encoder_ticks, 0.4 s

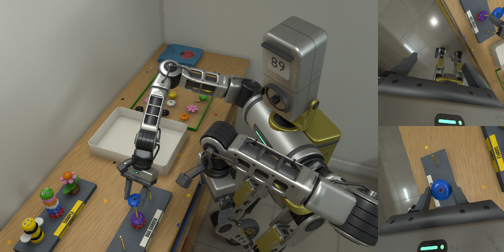R joints 105 29 -110 95 -89 49 23, 534 -36 168, 35 35 -87, 70 -71 0, 48. L joints 152 40 -120 101 136 -97 52, 358 186 400, 0 0 -100, 0 -100 0, 110. Torso joints 356. Base. Camera 563 589 1069, -24 -69 -69, -95 33 1
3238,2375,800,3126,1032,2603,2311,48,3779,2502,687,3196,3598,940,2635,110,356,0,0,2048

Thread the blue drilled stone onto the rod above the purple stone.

3225,2364,798,3111,1023,2593,2312,40,3779,2502,687,3196,3598,940,2635,110,356,0,0,2048
